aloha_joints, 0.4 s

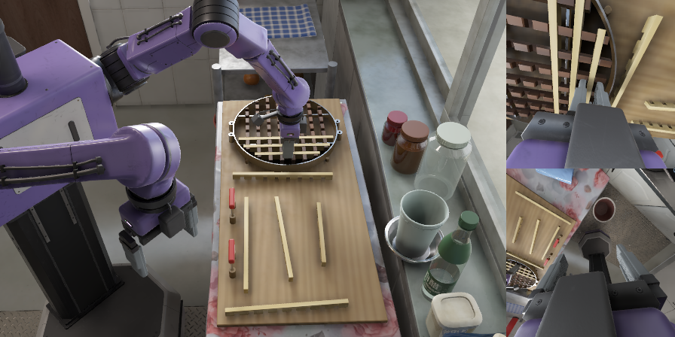R joints 132 5 62 60 98 116 -172, 539 -18 391, 0 0 -100, 0 -100 0, 94. L joints 132 17 -45 110 54 -38 -28, 328 548 55, -1 1 -100, 70 -72 -1, 19. Torso joints 767. Base. Camera 971 -264 1074, -48 50 -73, 73 68 -1
[2.309, 0.296, -0.787, 1.911, 0.937, -0.663, -0.488, 0.20, 2.307, 0.082, 1.082, 1.041, 1.716, 2.025, -3.010, 1.00, 0.767, 0.000, 0.000, 0.000]

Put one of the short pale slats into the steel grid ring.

[2.316, 0.284, -0.789, 1.915, 0.937, -0.673, -0.477, 0.25, 2.307, 0.082, 1.082, 1.041, 1.716, 2.025, -3.010, 1.00, 0.767, 0.000, 0.000, 0.000]
